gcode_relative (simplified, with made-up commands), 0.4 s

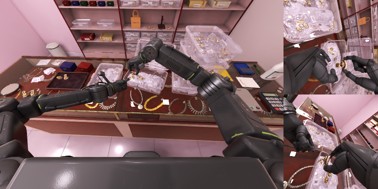R 565 48 1066, 2 6 -100, 55 83 6, 16, tips 13 19 104, 12 59 105, 5 38 52, -9 36 47, -18 35 43. L 522 76 1049, 53 -85 -1, -53 -34 78, 15, tips 14 -20 90, 14 -59 92, 6 -37 62, -8 -34 55, -18 -33 50. Head 0 54. Camera 127 1 1452, 58 0 -82, 0 -100 0

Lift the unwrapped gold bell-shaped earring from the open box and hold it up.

T1 G91 G1 X-0.3 Y-0.5 Z0.4 A0.0 B0.0 C0.0 S1.2
T2 G91 G1 X2.5 Y-4.7 Z-3.4 A0.5 B-2.2 C-0.8 S15.5
